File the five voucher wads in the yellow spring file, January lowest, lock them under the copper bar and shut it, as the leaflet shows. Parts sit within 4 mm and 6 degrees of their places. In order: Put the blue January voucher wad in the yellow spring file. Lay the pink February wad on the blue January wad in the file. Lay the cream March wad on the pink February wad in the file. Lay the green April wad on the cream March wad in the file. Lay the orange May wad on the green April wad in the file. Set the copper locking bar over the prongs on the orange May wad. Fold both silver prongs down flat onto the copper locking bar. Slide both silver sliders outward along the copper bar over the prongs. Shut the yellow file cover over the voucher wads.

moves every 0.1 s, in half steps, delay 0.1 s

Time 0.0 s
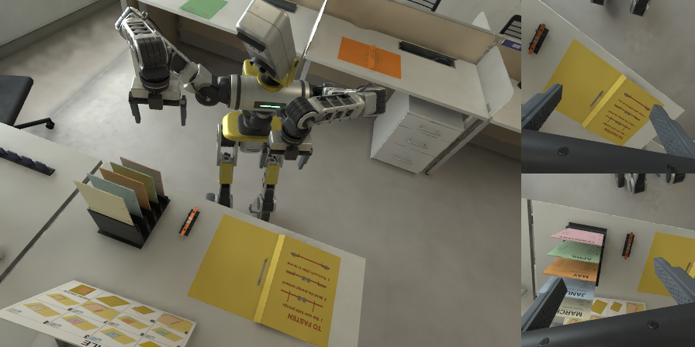C553 R458657401500600500600500509110e431627464 L547671384499600500600501509110e608630421

hold
R500494500 L500494500
R500480500e500482500 L500480500e500482500
R500464500e500464500 L500464500e500464500
R500452500e502454500 L500452500e500454500
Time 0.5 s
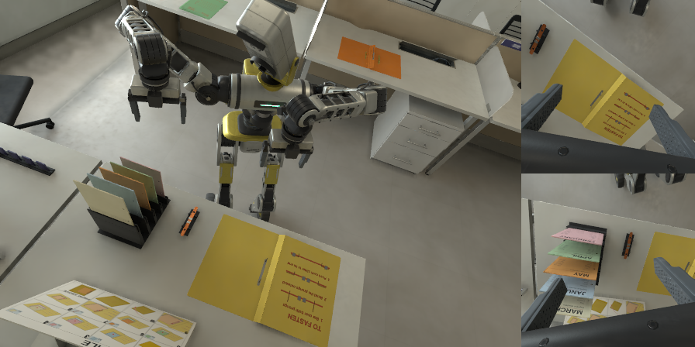C553 R458653401500600500600500509110e432623464 L547667384500600500600501509110e608626421

R500450500e502454500 L500450500e498456500
R500452500e502456500 L500452500e498456500
R500460500e500458500 L500460500e500458500
R500472500e496462501 L500472500e504460499
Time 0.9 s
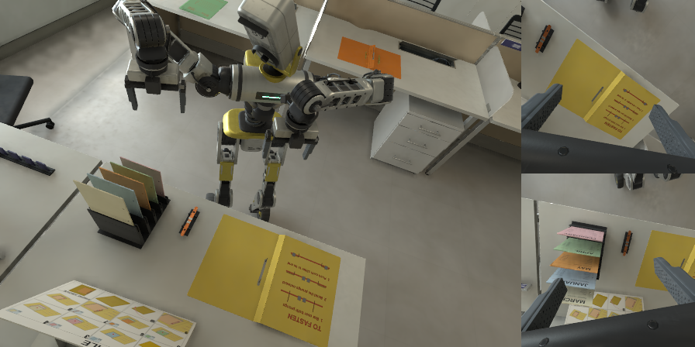C553 R458643401500600500600500509110e432613464 L547657384500600500600500509110e607617421

R500488500 L500486500
hold
R500500500 L500502500
hold
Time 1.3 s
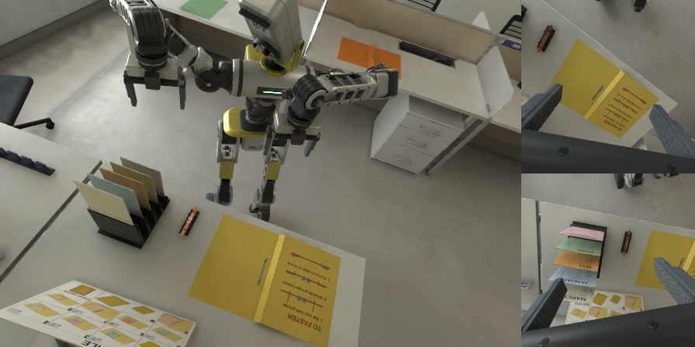C553 R458641401500600500600500509110e431611464 L547655384499600500600501509110e608614421

hold
B500500499
B501500495
B502500486
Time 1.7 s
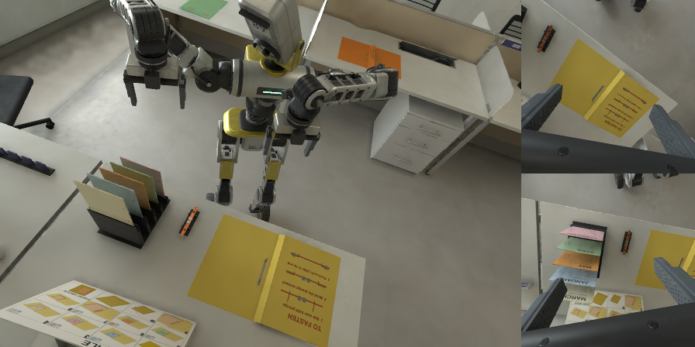C553 R458641402500600500600500508110e431611464 L547655384499600500600501509110e607614421

B504500476
R498500500 B505500466
B507500457
R498500500 L498500500 B508500449
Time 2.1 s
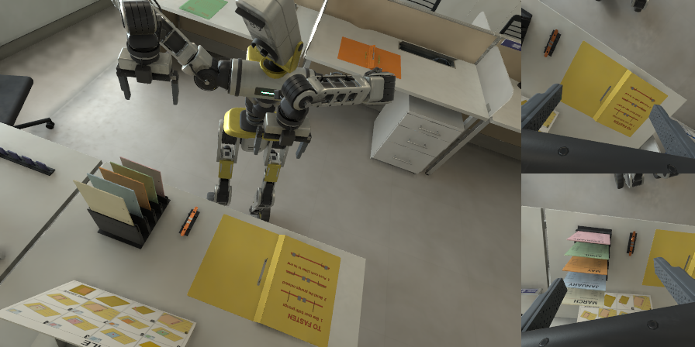C553 R451641408500600500600500499110e430611473 L537655382499600500600501499110e601614413

B509499442
B510499435
R499500502 B512499429
L498500500 B512499424
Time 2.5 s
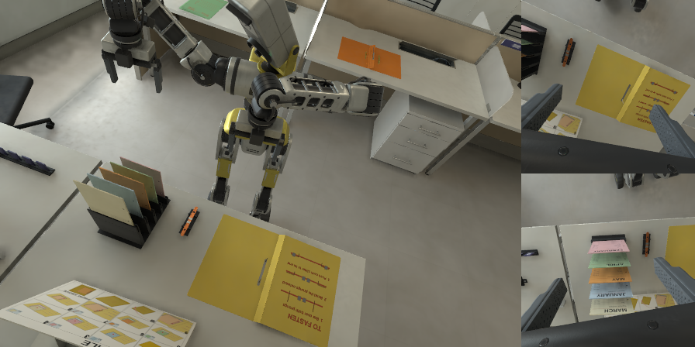C553 R438641422500600500598500480110e429611489 L518655380500600500598500480110e586614398

B512499421
B513499419
B513499418
B513499417
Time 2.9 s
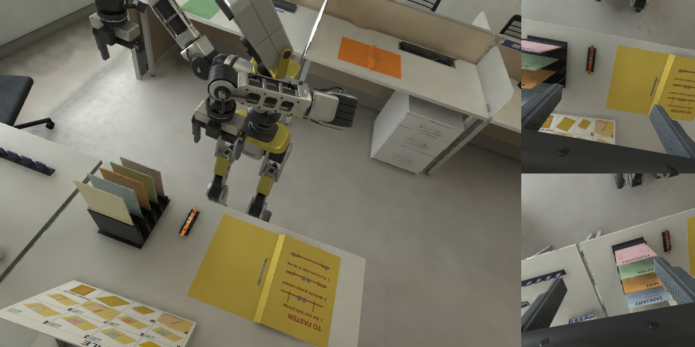C553 R425641443500600499590500457110e433611510 L493655383500600500591500458110e564614384

B513499418
B513499421
B512499425
B511500429
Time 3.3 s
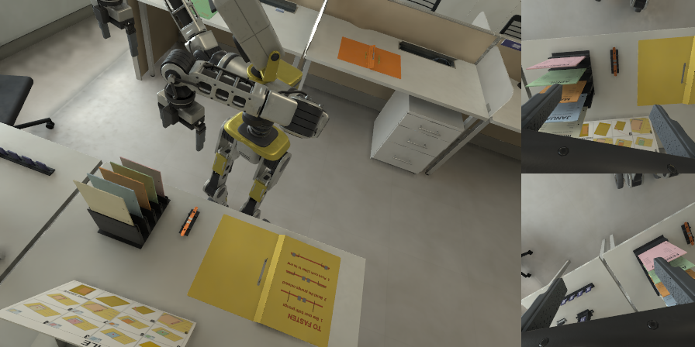C553 R418641465500600499578500437110e442611529 L470655391500600500578500438110e540614376

B510500434
B509499441
B508499449
L500500498 B507500457
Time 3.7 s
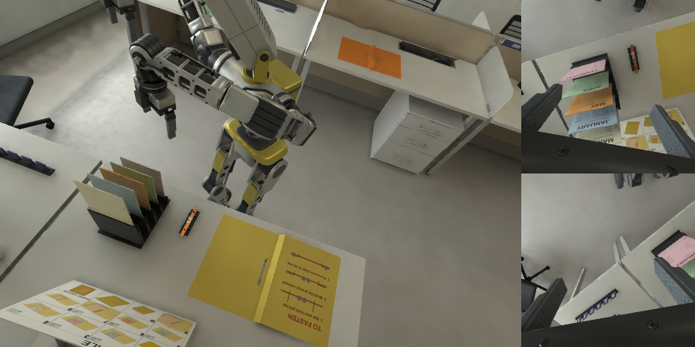C553 R417641483500600499566500424110e451611541 L455655401500600500566500425110e520614374

R500500498 B505500466
B504500475
B502500485
R500500498 L502500500
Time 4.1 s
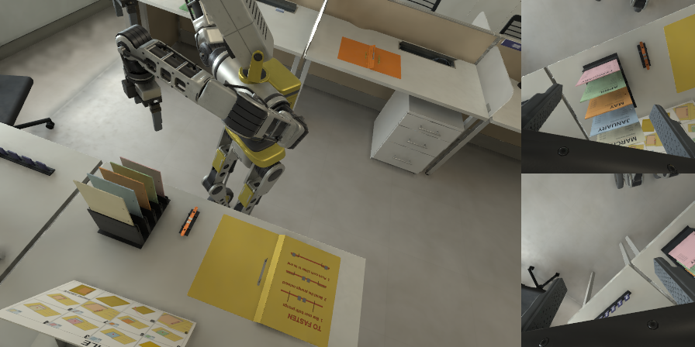C553 R417641491500600500559500419110e456611546 L448655406500600500560500420110e512614374

B500500505
B501500514
B502500524
L500500498 B502500534
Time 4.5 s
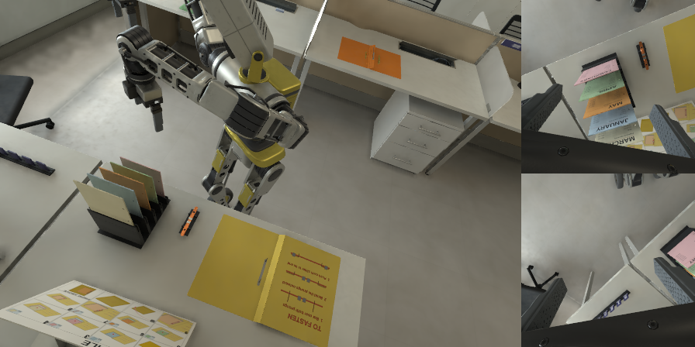C553 R416641486500600500562500422110e453611543 L451655403500600500563500422110e515614373

R500500498 B502500543
B503500551
B504500558
R500500498 B504500565
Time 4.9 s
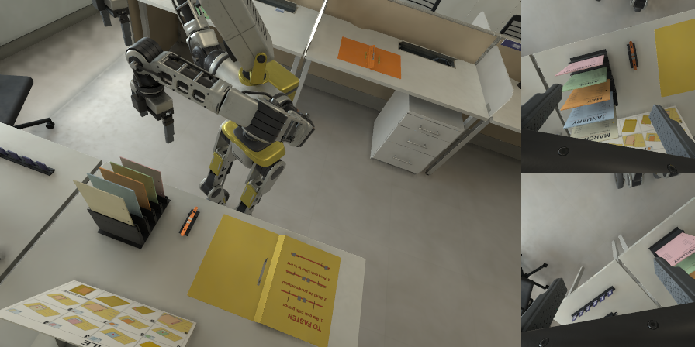C553 R413641468500600500573500432110e442611530 L460655391499600500573501432110e528614370

B504500571
L502500500 B504501575
B504501579
R500500498 B505500581
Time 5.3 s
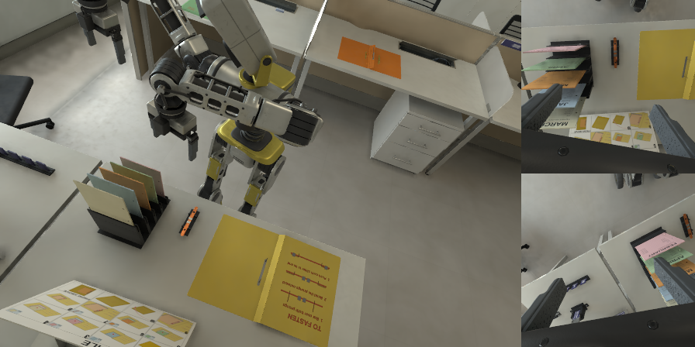C553 R414641441500600500586500449110e428610508 L476655376499600500586501450110e547614371

B505500583
L500500500 B505500582
B504501581
B504500579
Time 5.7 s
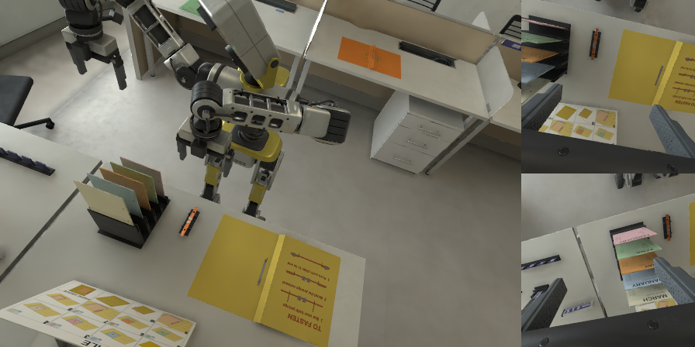C553 R421641412500600500596500472110e419610480 L498655364499600500596501472110e568614376

B504500576
B504500571
B504501565
B504500559
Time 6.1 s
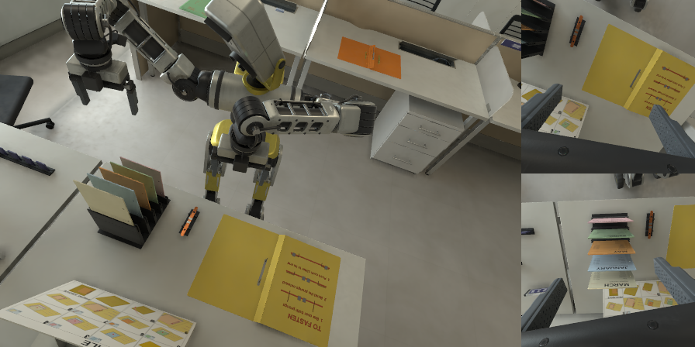C553 R434641389500600500600500493110e417610455 L519655358499600500600501493110e585614385

R500500502 B503500552
L498500500 B502500543
B502500534
L498500500 B502500525
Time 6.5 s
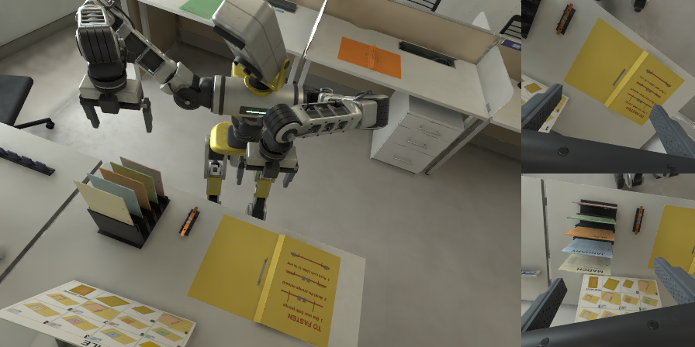C553 R444641376500600500600500506110e419610439 L532655357499600500600501506110e594614392

R498500500 B501500515
hold
hold
R499500502
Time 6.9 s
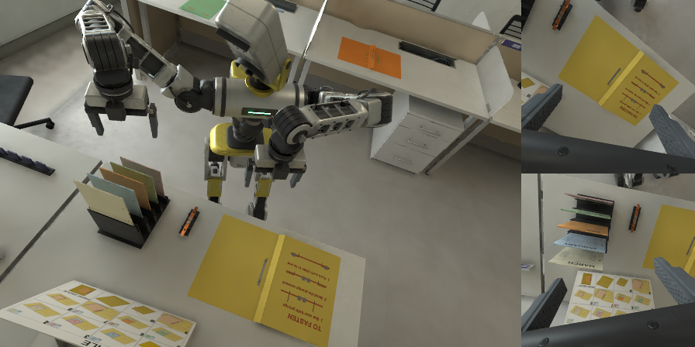C553 R446641374500600500600500509110e419611436 L535655357499600500600501509110e595614394

hold
L500500500
hold
hold
R526498533489508486460 L513510487490518494500
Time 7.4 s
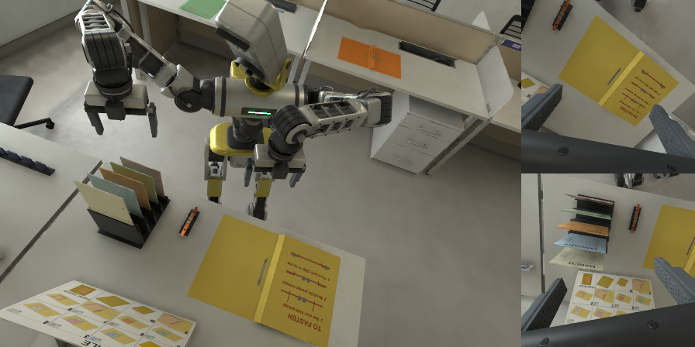C553 R446641374500600500600500508110e419611436 L535655357500600500600500509110e595614394

R552494566479514472460 L529518473481538488500
R561486597477514464460 L536522469476548483500
R558480610481512463460 L537522465475552479500
R555476614483508461462e461586560 L536526461474554477500e526502504
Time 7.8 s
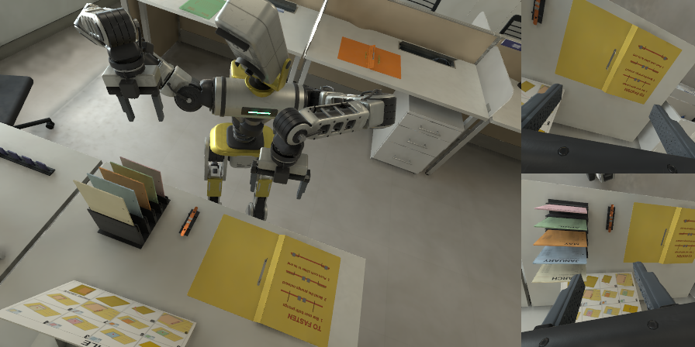C553 R457639392522596483598478501033e409624450 L541660350508598483597488478110e600615393

R552472617485506460500 L532524460474556477500e526502506
R546468621483502461500 L528522463474556477500e526504506
R539466622481500463500 L524522462476554475500
R530468622482498465500 L520522463476554475500
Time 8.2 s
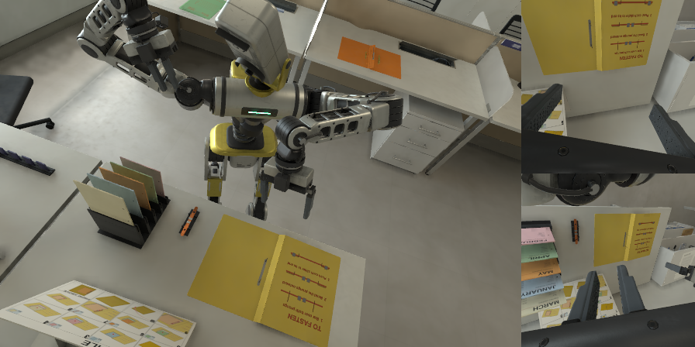C553 R467632417547583470588452503024e403642458 L548665342513591460577465446110e605616395

R523472624480494466500 L514522464477554472500
R513482628478492468500 L512522464477552472500
R505494628479490470500e488560482 L508522465477552472500
R500514625478490474500 L507522468477552472500e524508505
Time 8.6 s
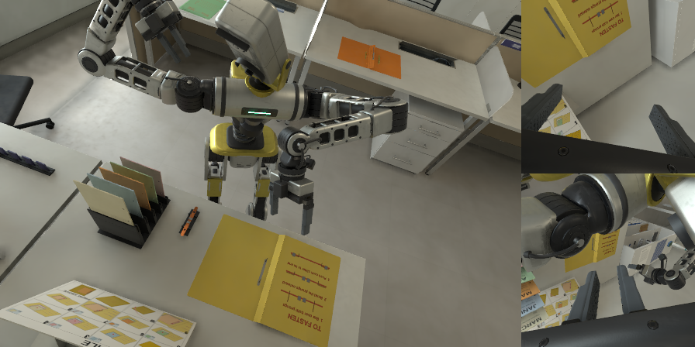C553 R470628443566564460574435516024e400656456 L550670334511580440542442430110e611619394

R495534620479490478500 L505520470477552470500
R492560609478490485500 L501520471477554470500
R491584592477490491500 L500522473477554472500
R488602571479492497500 L500522475477552472500
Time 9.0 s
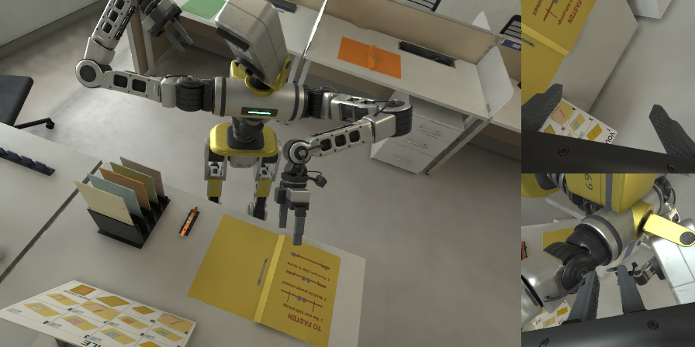C553 R469640466575548455564430533024e399662446 L551674328500567425500425433110e616622395

R480612556477494499500 L499522478477552470500
R470618538478494501500 L497520480477552470500e527516508
R462620521478492501500 L496522484477552470500e527516508
R455618502478490501500 L497522486477552470500
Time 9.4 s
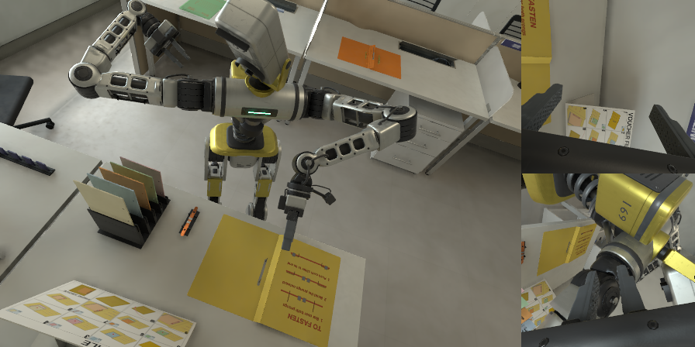C553 R463664475578539451561437547024e399657434 L550678324483555418460420455110e622626397

R448614487478488503500 L497524488477550470500
R441608475481488505500 L498522492475550471500
R436602462481488505500 L497524495474552469500
R433596450482486504500 L500524498474550469500
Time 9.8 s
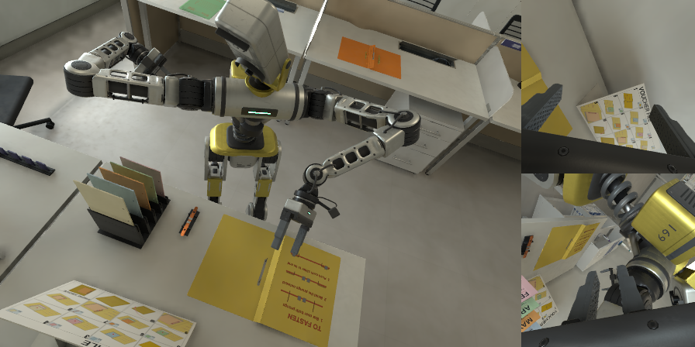C553 R451688470582532452557446562024e401649427 L550683322463546419432428490110e629632398

R431588440483486506500 L500524500475550471500
R428578430483486508500 L501526504475550471500
R427568423483486508500 L501526506472550469500
R427560416486484509500 L502526510472550469500
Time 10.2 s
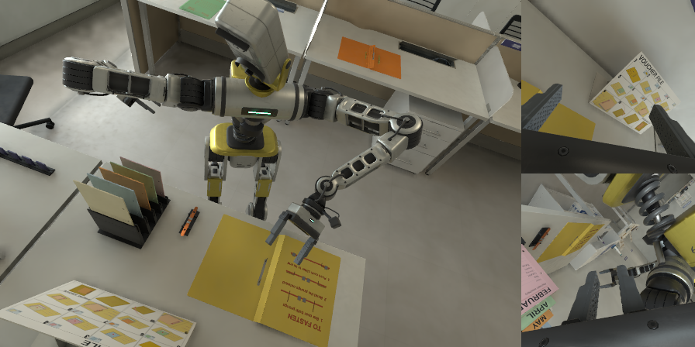C553 R436705455586529458551457575024e403643424 L550689322445541428421447531110e634637400

R428552410486484509500 L505526511472550469500
R428540404486486511500 L507528513474548469500
R428530400486486511500 L509528514474548469500
R431520395485486514500 L510528516474548469500
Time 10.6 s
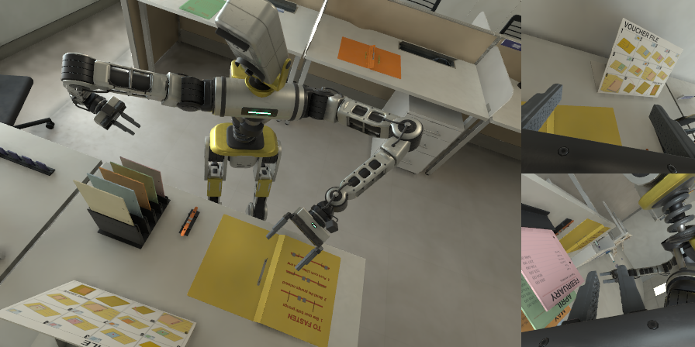C553 R420714435588531465544469584024e404640423 L551695325431543442429475566110e637641402

R434510392485488516500 L510528516474550467500
R439500389487488515500e507494484 L512526518474550467500
R443490388487490515500e506498480 L515528519474548469500
R451480386487490515500e507494484 L519528518474548469500
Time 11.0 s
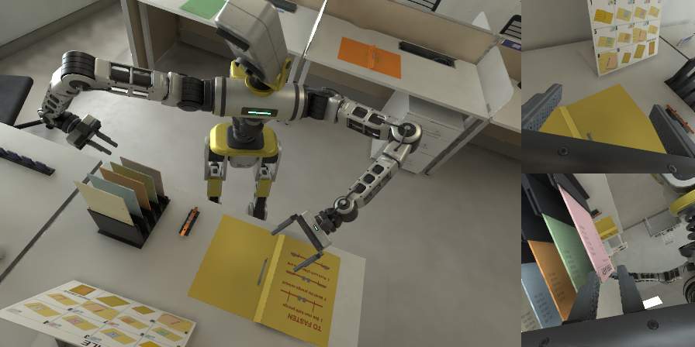C553 R407714411588537470538483591024e405638420 L554701329424551460456505590110e638644402

R459470386485490514500 L519526518474548469500
R472464389486492511500 L518526516476548469500
R484462397488494509500 L518524514479544472500
R496466413489496507500 L517520512484538475500
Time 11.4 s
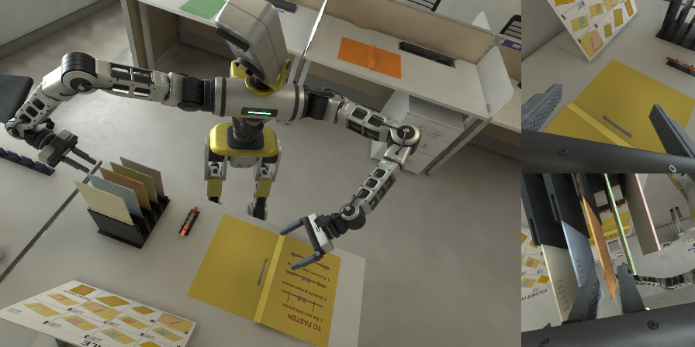C553 R401706387586542472533495594024e407637417 L558706332426563476492527596110e637645400

R507472433491498504500 L515516511487530480500
R506486464 L508510506491518490500
R503496487498500500500 L502504501
hold
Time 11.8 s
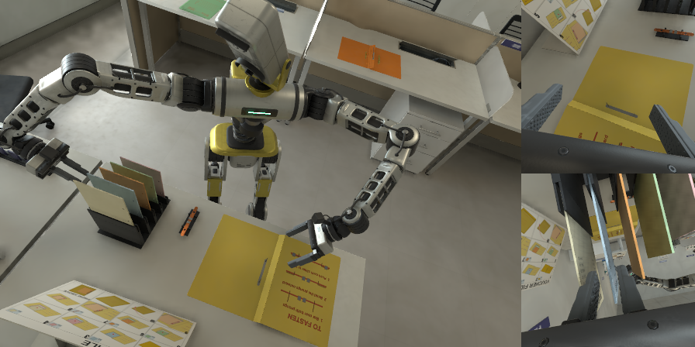C553 R402702377586542472531500595024e408636415 L560709334429568483509534594110e636645399

hold
hold
hold
R523514493
R548526485
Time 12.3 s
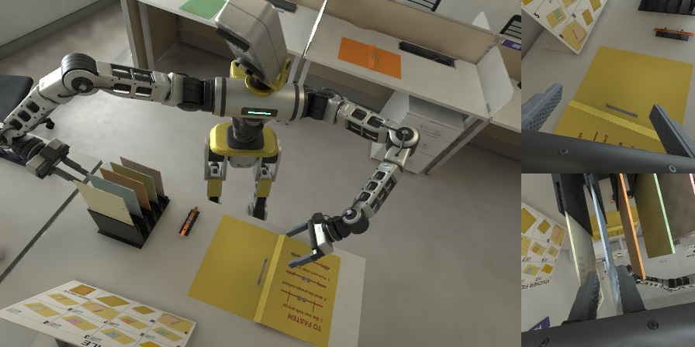C553 R404703377586542471532500595024e408635414 L560708334429568483509533594110e636645399

R556530483500498500500
R546526485e505494495
R527516492
hold
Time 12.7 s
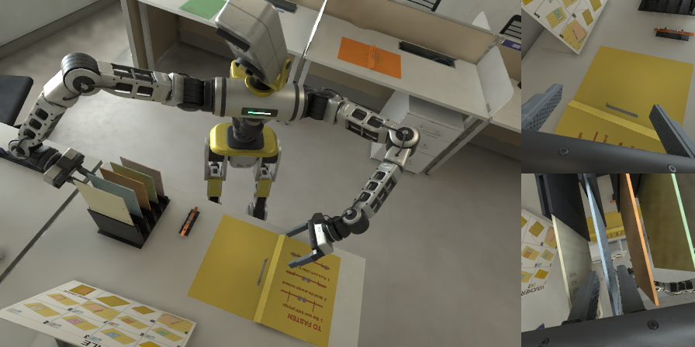C553 R413709374586542472531500595024e410633413 L560709334429568483509533594110e636645399

hold
R498500500500500500476
hold
R500500500
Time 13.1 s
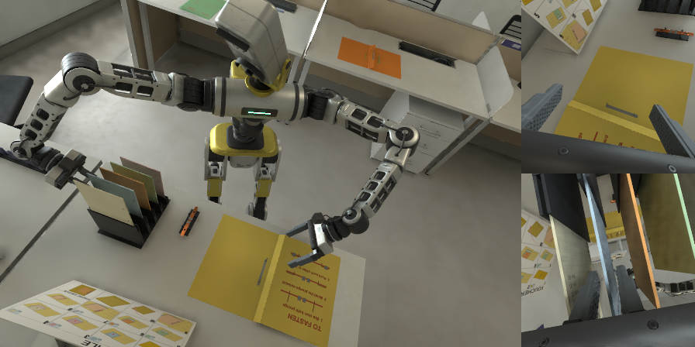C553 R413709374586542472531500595003e410633413 L560709334429568483509533594110e636645399

hold
R502494500
R509464496
R519430494
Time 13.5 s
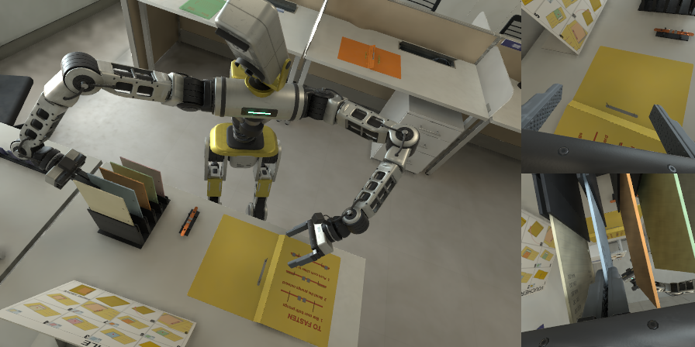C553 R414706373586542472531500595003e411631413 L560709334429568483509533594110e636645399

R529408491
R534400488504500499500
R545404483508500498500e568428482
R559410480510502498500
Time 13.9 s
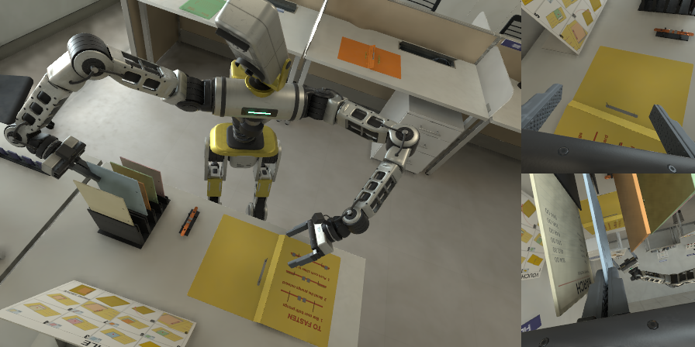C553 R421686371586543473531498595003e423615411 L560708334429568483509533594110e636645399

R566416476512502497500
R568418476514502497500
R570422476516502496500
R574426475518502496500
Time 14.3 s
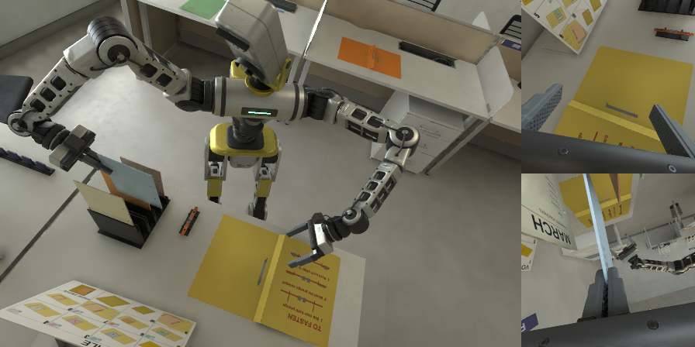C553 R436668366586545475533488594003e439603410 L560709334429568483509533594110e636645399

R580438471524504497500e576466499
R585454468530506495500e574474491
R583476467534506494500e569488480
R577496468536506494500e561498471
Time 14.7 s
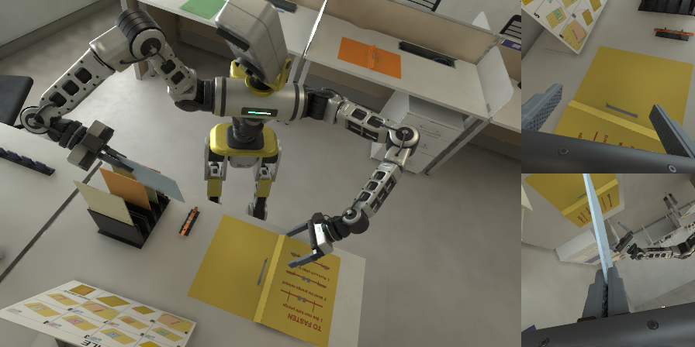C553 R453658359586547482536468588003e456597407 L560708334429568483509534594110e636645399

R573508469536506496500e554504469
R571510469536508496500
R569512472536508496500
R569512472536508494500
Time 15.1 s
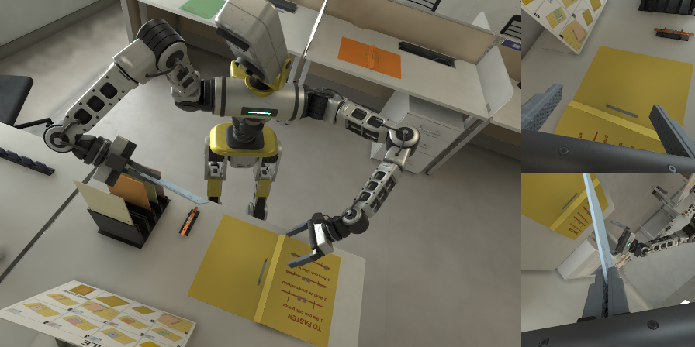C553 R469660353587548490539445574003e467599401 L560709334429568483509533594110e636645399

R571512469537506493500
R571512469538506495500
R569518472536506496500
R569524472536508496500e531522474
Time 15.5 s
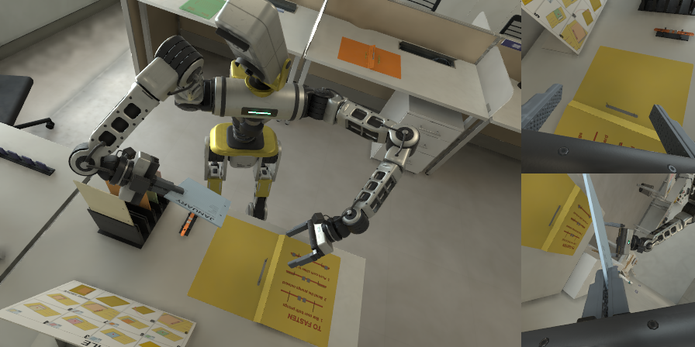C553 R484664347588547499540426554003e477603395 L560709334429568483509533594110e636645399

R569540472536508494500
R565556473536508494500e533542457
R560576474534508496500e542558449
R554588477530506497500e543570447
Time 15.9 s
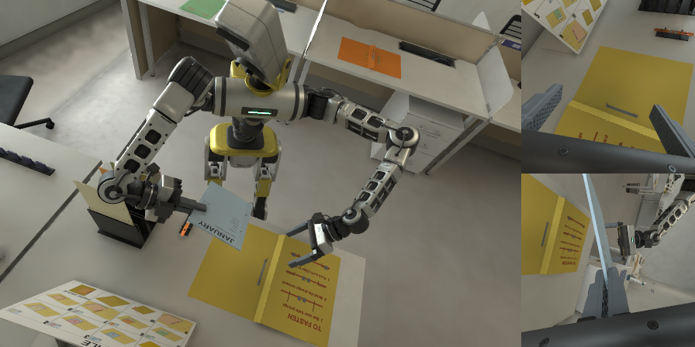C553 R498675341590543506540413530003e484612386 L560709334429568483509533594110e636645399

R545594483526506496500e538576450
R538598487522504497500e532578454
R534600488520504497500e525582457
R534600486520504497500e520584463
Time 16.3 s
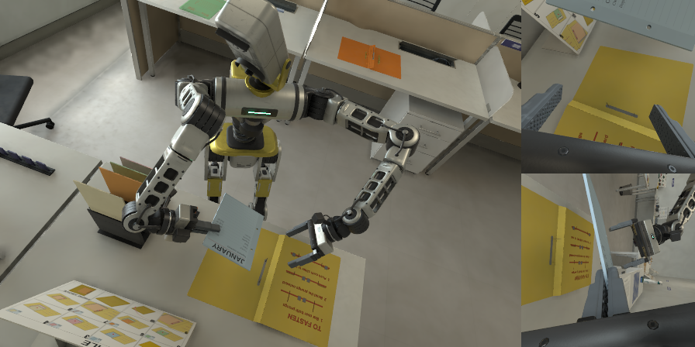C553 R507696337591540510538409513003e491629376 L560708334429568482509534594110e636645399

R536600486520506497500e515588468
R536600488520506497500e512590473
R534602488522504497500e505592478
R534600486520504497500e505594485
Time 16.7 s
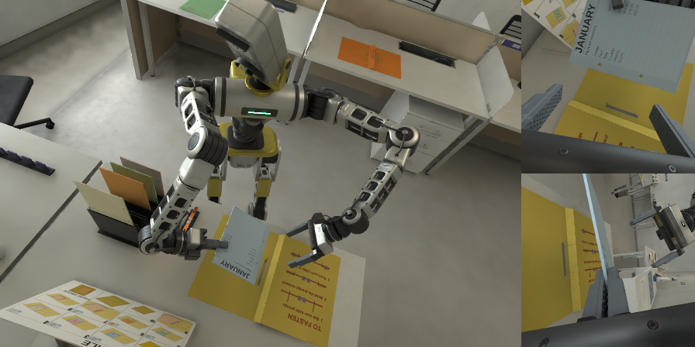C553 R515718335592536513537407498003e493648370 L560708334429568482509534594110e636645399

R532598486516504498500
R528592489510504500500
R521578491e493574497
R515562494502502500500e503564505
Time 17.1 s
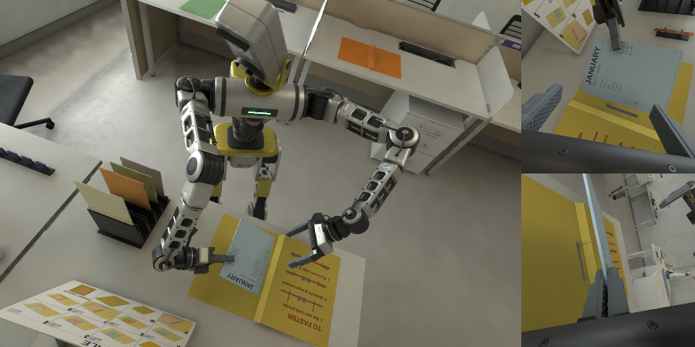C553 R521737332593534514536407489003e492666368 L560709334429568483509533594110e636645399

R510534498e505540505
R502512500e505512505
hold
hold
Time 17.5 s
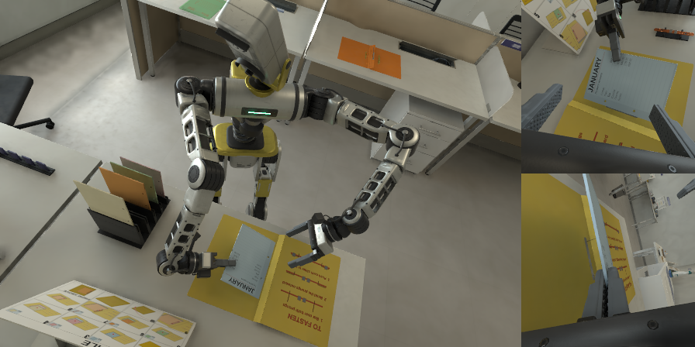C553 R522742332593534514536407488003e493671369 L560709334429568483509533594110e636645399

R500502500
R500506502
R500512502
R500516500
R500522500
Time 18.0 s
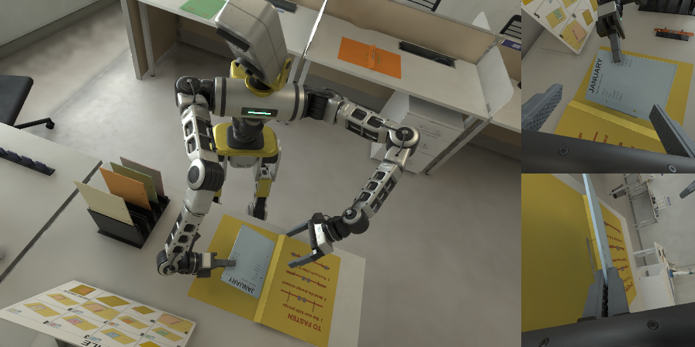C553 R522743332593534514536407488003e493673369 L560709334429568483509533594110e636645399

R498526500e497524507
R498530500e497534507
R500530500e498536509
R500528500500502500500
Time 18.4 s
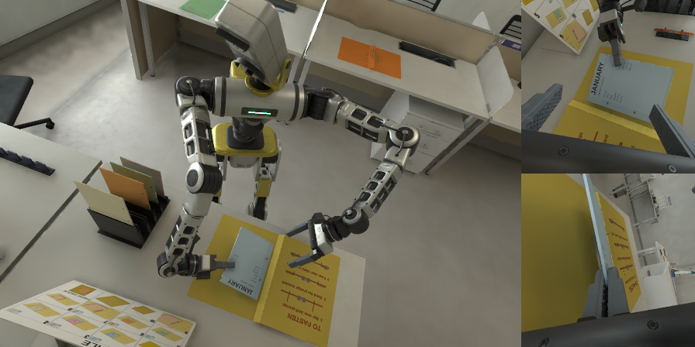C553 R522749332593534514536407488003e492680370 L560709334429568483509533594110e636645399

R500522500
R500512500
R500504500
hold
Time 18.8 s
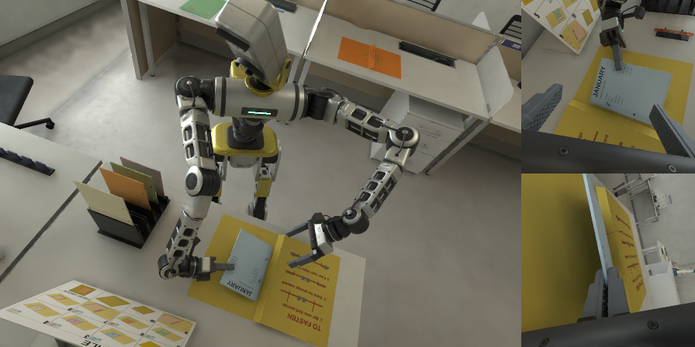C553 R522753332593534513536407488003e491683371 L560709334429568483509533594110e636645399

hold
R500500500500500500534
hold
hold
hold
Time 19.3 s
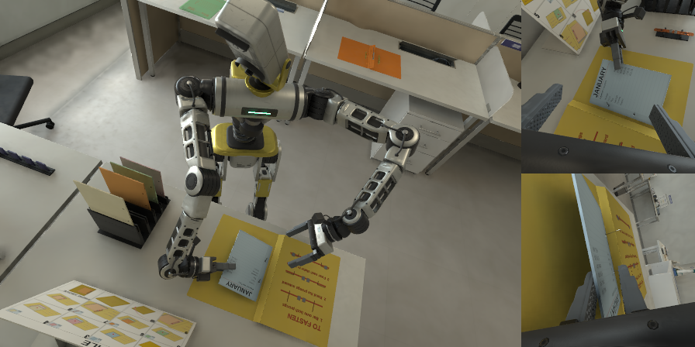C553 R522753332593534513536407488037e491683371 L560709334429568483509533594110e636645399

R500500500500500500530
hold
hold
hold
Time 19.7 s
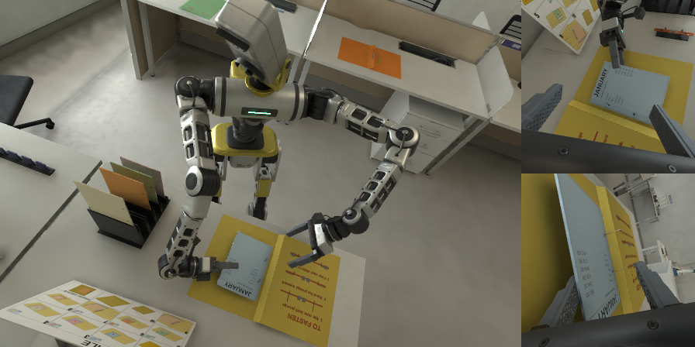C553 R522753332593534513536407488067e491683371 L560709334429568483509533594110e636645399

R491498504
R473498508
R456492512500500500460
R444482517498498500460
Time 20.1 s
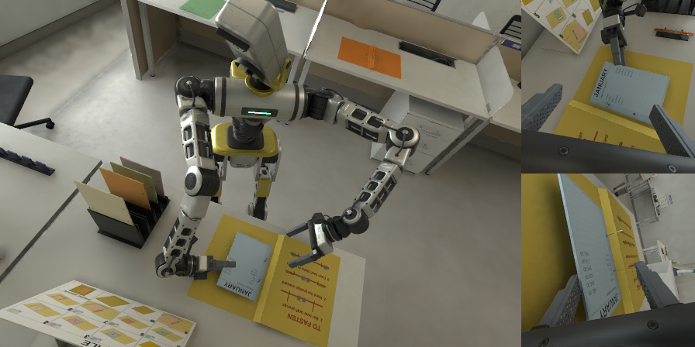C553 R517753334593534513536407488059e490682370 L560709334429568483509533594110e636645399

R451458518494498499465
R464424514490498500500
R478398509486496501500
R481388506486496503500
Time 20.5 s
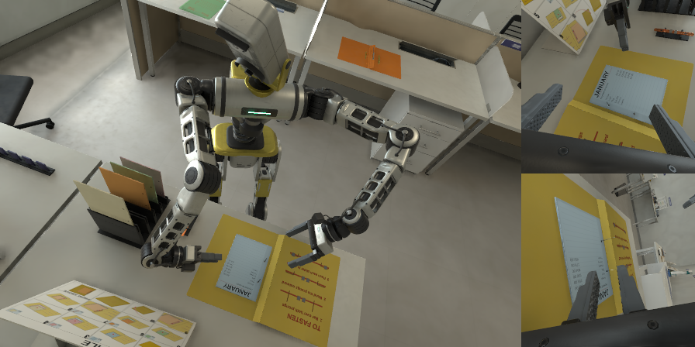C553 R508738337593536512536407495024e493669369 L560709334429568483509533594110e636645399

R479388507486496503500e513396503
R479388509486496501500e491386504
R479388509485496499500e480386511
R481388508486496501500e480388521
